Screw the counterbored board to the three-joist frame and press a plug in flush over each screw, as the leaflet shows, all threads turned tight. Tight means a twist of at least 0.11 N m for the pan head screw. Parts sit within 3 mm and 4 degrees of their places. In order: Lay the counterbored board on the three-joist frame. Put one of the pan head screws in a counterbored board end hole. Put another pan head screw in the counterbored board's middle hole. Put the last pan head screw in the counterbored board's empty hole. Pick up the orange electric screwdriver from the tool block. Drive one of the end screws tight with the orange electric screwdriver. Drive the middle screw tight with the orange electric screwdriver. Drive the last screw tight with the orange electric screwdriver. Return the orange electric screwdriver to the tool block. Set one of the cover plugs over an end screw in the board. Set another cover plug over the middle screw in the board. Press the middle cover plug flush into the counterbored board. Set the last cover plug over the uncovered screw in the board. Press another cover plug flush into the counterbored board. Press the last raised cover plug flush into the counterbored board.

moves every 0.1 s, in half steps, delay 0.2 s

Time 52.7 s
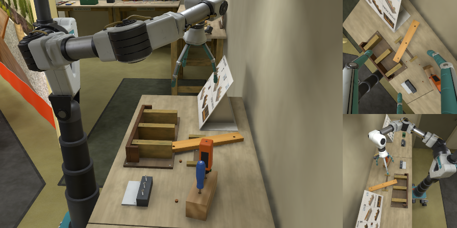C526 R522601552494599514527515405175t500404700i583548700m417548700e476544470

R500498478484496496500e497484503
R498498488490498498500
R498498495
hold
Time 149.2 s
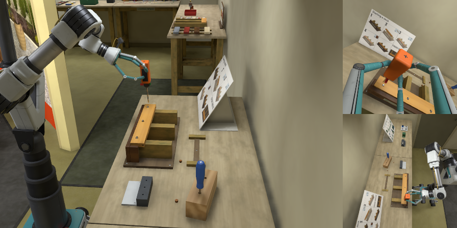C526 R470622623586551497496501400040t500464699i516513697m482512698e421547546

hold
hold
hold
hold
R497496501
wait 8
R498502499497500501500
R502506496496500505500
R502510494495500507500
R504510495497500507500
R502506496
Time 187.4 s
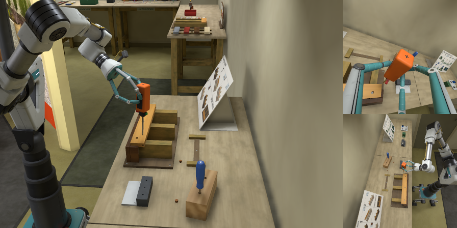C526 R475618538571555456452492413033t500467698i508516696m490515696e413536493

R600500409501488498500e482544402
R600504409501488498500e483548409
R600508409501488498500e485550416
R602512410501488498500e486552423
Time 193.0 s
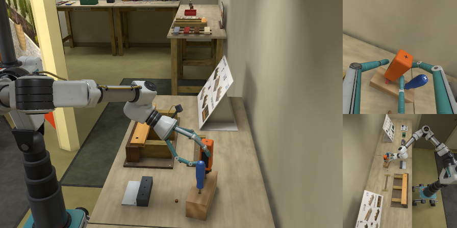C526 R531651489581553475471499404064t500453699i528521698m473520698e413574452

Rt500502500m496500500
Rt500504500i501500500
Rt500504500
Rt500503500
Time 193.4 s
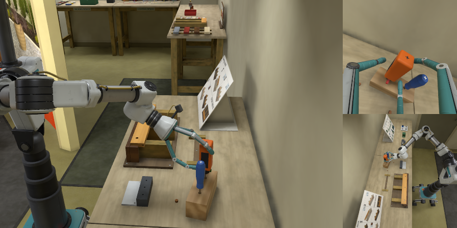C526 R531651489581554475471499404086t500448699i541525700m459524699e413574452

Rm499500500
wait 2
R472492510
R447486517t500503500i498498500m502499500
R431480521499498502500t500509500i493495500m507496500
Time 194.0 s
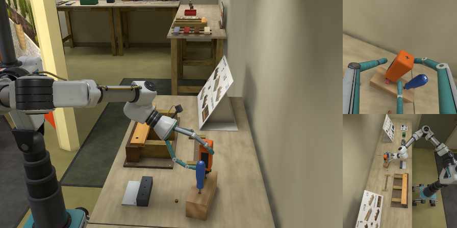C526 R531651489581554475471499404084t500451699i541524699m458524699e413574452

R429478520496498505500t500512500i490494500m510494500
R439482516493494512500t500512500i490494500m510494500
R449484507488490519500t500511500i490494500m510494500e471502475
R457490495485484526500t500511500i490494500m510494500e468502474
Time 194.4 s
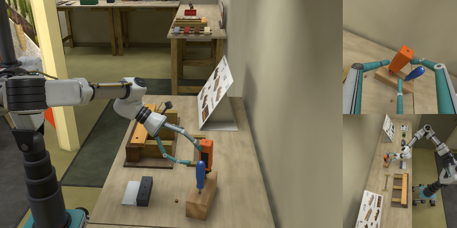C526 R521648492580554475472498404064t500462699i533519699m466519699e409572449

R459496485482480529500t500511500i490494500m510494500e465504470
R466504477480476533500t500510500i491495500m510494500e467514469
R471514475481474535500t500509498i488493497m512493497e475522472
R478522474481472535500t500501500i499500500m501500500
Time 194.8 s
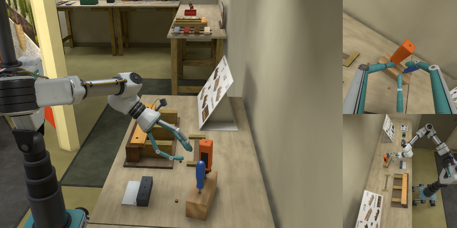C526 R513648491574563477482486403034t500477699i520512699m479512699e404572446

R484526476483470536500t500503499i496498499m504498499
R488528478483470536500t500515495i482489493m519489493
R491528479484468534500t500499501i501500501m499500501
R494530482484468533500t500493503
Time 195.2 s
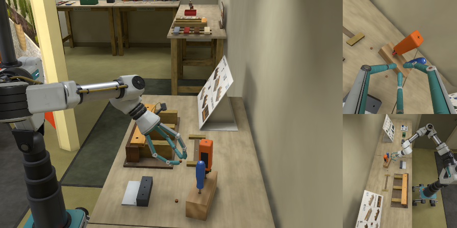C526 R509653487563575481501474403017t500484698i513507698m487507698e401574442

R496532483486466533500
R497532486488466534500
R498532488488464534500
R500534489491464533500
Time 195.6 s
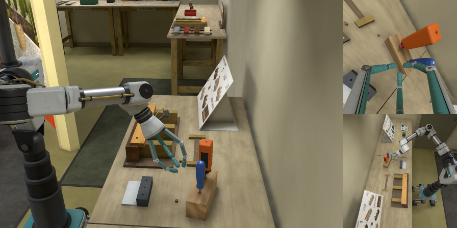C526 R508659484551585484524468408023t500482699i515508699m485508699e402575442

R499534491492464531500
R499536491493462532500
R500536494496462531500
R500538494496460531500
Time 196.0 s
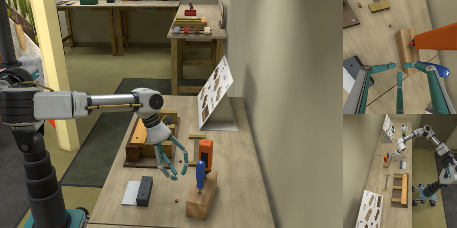C526 R507665482537592489548471417023t500482699i516508699m484509699e406578444

R502538494499460530500
R502540496499460530500
R502542496501462529500
R503544499502462527500
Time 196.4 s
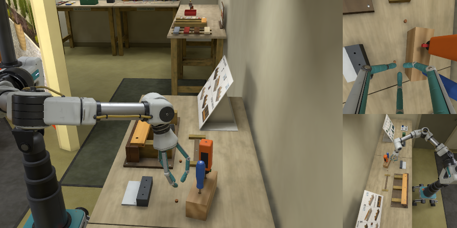C526 R507672481522597494570480431023t500482699i516508699m484509699e411582447

R502544496503464525500
R503546499504466521500
R501544498505472519500
R499530502504480512500
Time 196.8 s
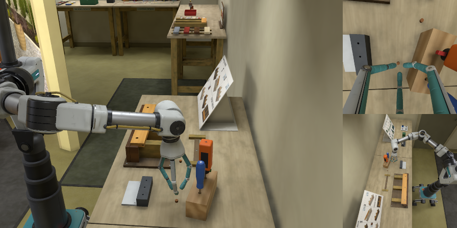C526 R506680480507600498585493447023t500481699i516508699m484509699e418588452

R499514502
hold
hold
hold
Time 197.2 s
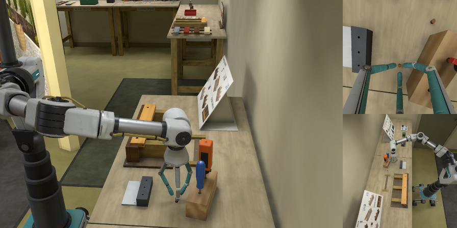C526 R506685480500600500590500457023t500481699i516508699m484509699e422593455

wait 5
R496510500e507502505
R493524497e506508502
R494532500e506516502
R494530500
